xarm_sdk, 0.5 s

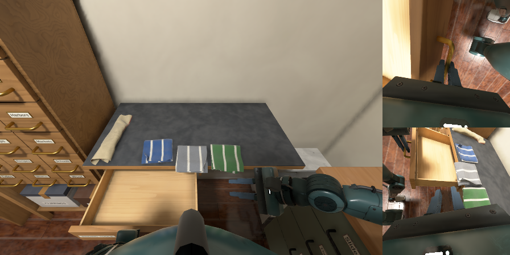R 338 -128 934, 34 74 -57, 85 1 52, 24. L 219 168 780, 32 -1 -95, -95 -1 -32, 10. Base. Head 0 42. Camera 114 0 1380, 74 0 -67, 0 -100 0
right.set_servo_cartesian([338.0, -128.4, 933.6, 137.8, -39.1, 120.6])
right.set_gripper_position(184)
left.set_servo_cartesian([219.1, 167.5, 780.4, -161.0, -0.6, -89.8])
left.set_gripper_position(76)
base.move(0.0, 0.0, 0.0)
head.move(0.1, 42.1)

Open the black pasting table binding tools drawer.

right.set_servo_cartesian([337.3, -128.6, 934.0, 137.7, -39.1, 120.6])
left.set_servo_cartesian([217.9, 167.5, 782.5, -161.8, -0.1, -90.2])
left.set_gripper_position(0)
base.move(-3.4, 0.0, 0.0)
